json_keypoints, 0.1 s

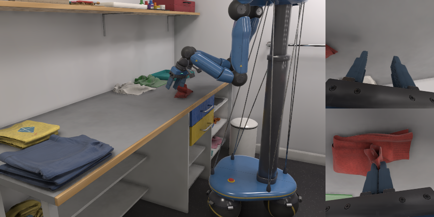R 457 95 874, 28 -3 -96, -17 98 -8, 6. L 425 327 911, 45 0 -89, 34 92 18, 50. Base. Camera -278 1806 1273, 44 -85 -29, -89 -45 -2
{"right": {"points": [424.1, 98.9, 989.6, 459.6, 82.3, 875.5, 455.2, 107.5, 873.3]}, "left": {"points": [371.1, 327.1, 1017.9, 437.2, 359.5, 916.9, 413.2, 295.1, 904.7]}, "base": [0.0, 0.0, 0.000]}

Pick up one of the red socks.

{"right": {"points": [427.8, 118.6, 969.8, 457.5, 99.1, 854.6, 452.8, 121.8, 851.9]}, "left": {"points": [371.0, 327.1, 1017.9, 437.1, 359.4, 916.9, 413.2, 295.0, 904.7]}}
